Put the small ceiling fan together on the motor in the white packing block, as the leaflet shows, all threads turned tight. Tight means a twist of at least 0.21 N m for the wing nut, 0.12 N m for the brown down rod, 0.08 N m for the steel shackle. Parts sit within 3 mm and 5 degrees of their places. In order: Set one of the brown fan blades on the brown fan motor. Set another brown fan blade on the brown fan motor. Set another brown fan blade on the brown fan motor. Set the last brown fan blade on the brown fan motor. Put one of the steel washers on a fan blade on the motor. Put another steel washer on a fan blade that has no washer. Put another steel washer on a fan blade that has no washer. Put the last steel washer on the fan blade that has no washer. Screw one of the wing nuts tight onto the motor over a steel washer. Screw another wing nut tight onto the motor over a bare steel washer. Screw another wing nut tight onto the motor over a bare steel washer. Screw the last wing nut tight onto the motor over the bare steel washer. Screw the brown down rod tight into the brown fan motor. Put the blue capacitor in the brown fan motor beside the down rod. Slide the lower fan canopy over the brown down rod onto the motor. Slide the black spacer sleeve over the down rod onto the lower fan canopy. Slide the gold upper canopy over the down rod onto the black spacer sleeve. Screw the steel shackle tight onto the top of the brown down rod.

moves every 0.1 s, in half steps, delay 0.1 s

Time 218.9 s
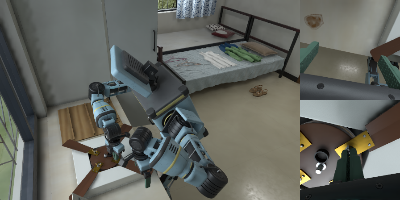C535 R448750454500600500572500431003e417679522 L488699390499600501461499592110e554680370

hold
hold
R500500502500512502500
R500500502500524502500
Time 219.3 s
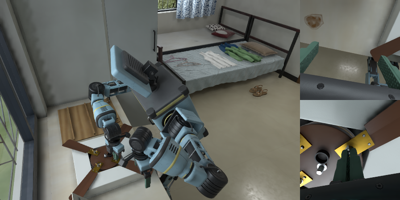C535 R448750454500600500570500429003e417679522 L488699390499600501461499592110e554680370

R498500502500530500500
R498500502500530500500e502490498
R498500502500526502500
R500500502500518502500
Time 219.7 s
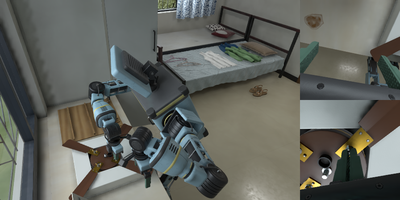C535 R448750454500600499554499416003e417678522 L488699390499600501461499592110e554680370

R500500502500510500500
hold
hold
R498500502502502500523
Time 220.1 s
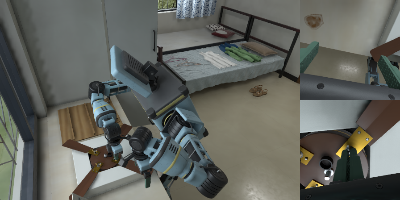C535 R448750454500600499549499413003e417678522 L488699390499600501461499592110e554680370

hold
R500500500
hold
R500494502500498500500
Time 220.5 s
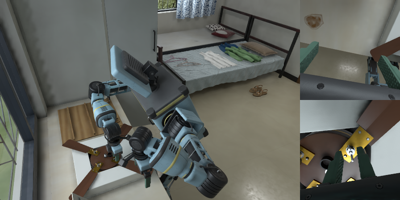C535 R448750454500600500548500412026e417678522 L488699390499600501461499592110e554680370

R497482508500496500500
R488470528500488500500
R477464557500478500500
R467466586500466500500
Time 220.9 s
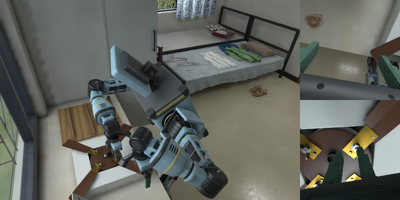C535 R446745458500600500554500416026e416676525 L488699390499600501461499592110e554680370

R460474605500458500500e460480605
R456480617502452498504e463488620
R455486623502450498500e472496631
R453488622502450498503e481500635
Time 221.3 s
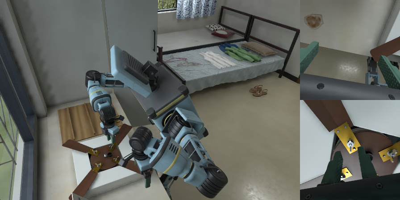C535 R437740482500600499578500437030e407672547 L488699390499600501461499592110e554680370

R453488622502450498500e495500639
R453488620502450500500e507502641
R453488620502452500500e519512642
R453486620502452498504e533514643
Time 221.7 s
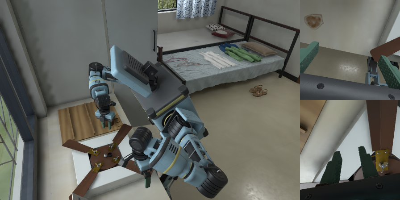C535 R427737508499600499596500470032e406672578 L488700390499600501461499592110e554680370

R453488620502450498500e545518639
R453488620502450500500e559518630
R453488620500450500500
R453490620500450498505
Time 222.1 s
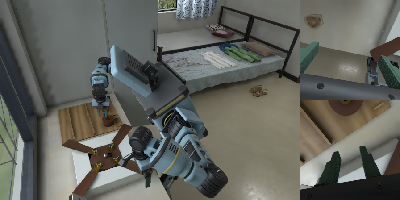C535 R417734535499600499600501507036e416676608 L488699390499600501461499592110e554680370

R451486620502452500500
R451488620502452500500
R451488620502450500500
R451488620500450500500
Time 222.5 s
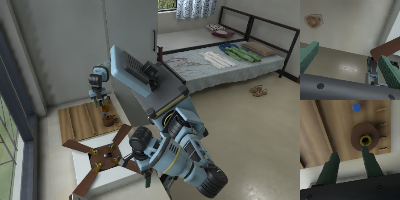C535 R407731561500600499590501543041e433683631 L488699390499600501461499592110e554680370

R451488620500450500500
R451488620502452500503
R449486622502452500500
R449488620500450500500
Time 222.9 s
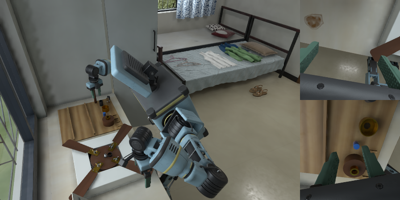C535 R396729588500600499569501573044e449688641 L488699390499600501461499592110e554680370

R451488620500450500500
R454492616502454500500e515508506
R458496605502458500500e506508503
R466502578500468502500e500504500
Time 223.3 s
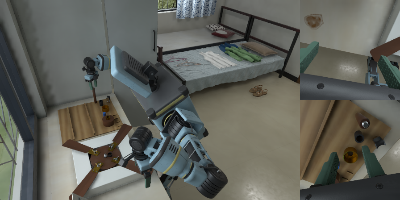C535 R387727614500600499539501592044e455689644 L488700390499600501461499592110e554680369

R477506545500480502500e500500500
R489506521502490500500e498498500
R495502507e498500500
Re500500500
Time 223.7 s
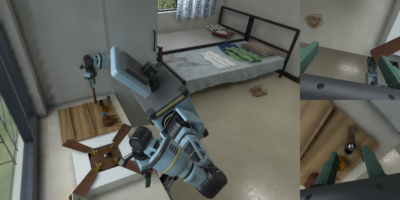C535 R383728623500600499526501597044e455690644 L488699390499600501461499592110e553680369

hold
hold
R498508500
R498516500500500500496
R500528500
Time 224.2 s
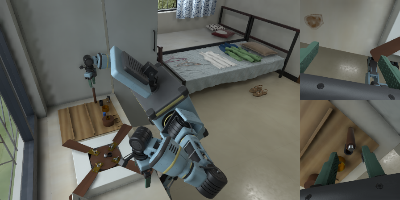C535 R383728623500600499526501597044e455690644 L488699390499600501461499592110e553680369

R502540502500500500496
R500546502
R500544500
R500540500502500500500
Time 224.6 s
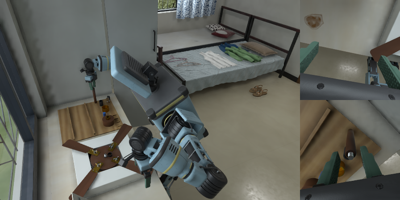C535 R383736623500600500526500597038e456690644 L488699390499600501461499592110e553680369

R500534500
R500522500
R500510502
R500504502
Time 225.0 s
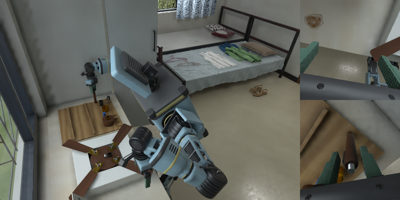C535 R383743623500600501526499597038e456691644 L488699390499600501461499592110e553680369

hold
hold
R500500500500500500471
hold
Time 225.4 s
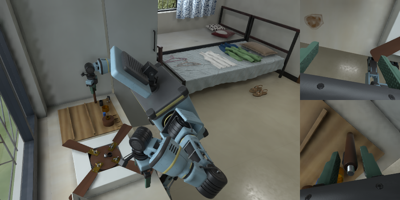C535 R383744623500600500526500597037e456691644 L488699390499600501461499592110e553680369

hold
hold
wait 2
R500490500
R500480500
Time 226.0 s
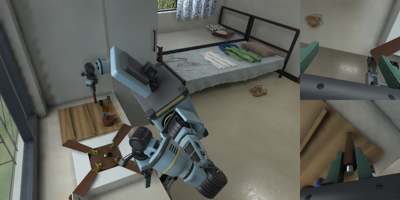C535 R383744623500600500526500597020e456691644 L488699390499600501461499592110e553680369

R500462500
R500448498500498500500
R502444490500496500500
R507448479500492500500
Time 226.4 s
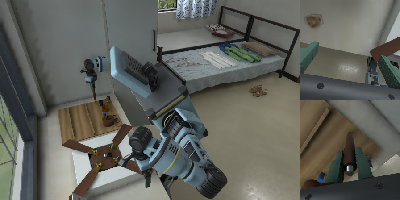C535 R383735623500600500525500597020e456690644 L488699390499600501461499592110e553680369

R516458450500484500500
R525472419498474500500
R532482396500466500500
R536488384500464500500
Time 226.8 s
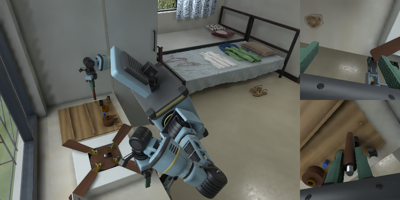C535 R387727610500600500510500599020e454689644 L488699390499600501461499592110e553680369

R537488380500462500500
R537490380498462498500
R537490378498462498500
R537490380500462500500e439480460 Le500500502
